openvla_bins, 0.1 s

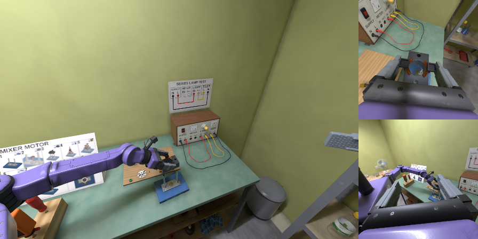R 265 62 184, -91 -14 39, 41 -46 79, 94. L -53 208 635, 73 31 61, 45 45 -77, 85. Base. Camera 1510, 0 -87 -50

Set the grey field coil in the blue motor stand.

128 128 128 128 128 128 255 129 131 127 128 129 128 202 128 128 128
